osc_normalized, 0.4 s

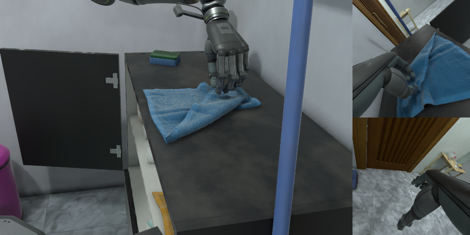R 687 -495 870, 0 0 -100, 100 0 0, 114, tips 18 -13 147, 25 124 148, 5 125 149, -15 125 145, -33 123 122. L 582 503 843, 5 -4 -100, -73 68 -6, 24, tips 18 -35 148, 25 -77 149, 4 -77 149, -15 -77 145, -33 -79 130. Camera 856 -268 1162, -40 79 -46, 88 47 4

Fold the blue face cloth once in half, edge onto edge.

[0.000, 0.000, 0.000, 0.000, 0.000, 0.000, -1.00, 0.000, 0.000, 0.000, 0.000, 0.000, 0.000, 0.000, 0.000, 0.000, 0.000, 0.000, 0.000, 0.000, 0.000, 0.000, -0.005, 0.003, -0.090, 0.006, 0.007, -0.018, 0.57, 0.000, 0.000, 0.000, 0.000, 0.000, 0.000, 0.000, 0.000, 0.000, 0.000, 0.000, 0.000, 0.000, 0.000, 0.000]
